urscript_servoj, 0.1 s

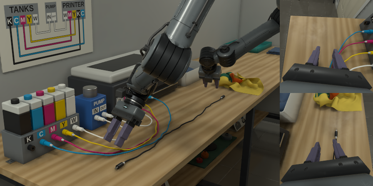R joints 0 44 -48 94 34 -84 -85, 355 -431 84, 15 -62 -77, -97 -23 0, 42. L joints 9 38 -54 96 -16 -96 -35, 351 321 81, 14 62 -77, 98 -22 0, 42. Torso joints 708. Base. Camera -313 1140 570, 54 -79 -30, -82 -57 0
servoj([-0.0035, 0.7654, -0.8423, 1.6445, 0.5895, -1.4647, -1.4887]) # right
rq_move(141) # right
servoj([0.1512, 0.6562, -0.9357, 1.6677, -0.2842, -1.6712, -0.6174]) # left
rq_move(140) # left
set_torso([0.708])
set_base([0.000, 0.000, 0.0000])

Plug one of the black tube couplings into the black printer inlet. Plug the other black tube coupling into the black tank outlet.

servoj([-0.0667, 0.7140, -0.7213, 1.5737, 0.5934, -1.4639, -1.4634]) # right
servoj([0.1259, 0.5851, -0.9215, 1.6032, -0.2277, -1.7272, -0.5609]) # left
set_base([0.000, 0.000, -0.0001])
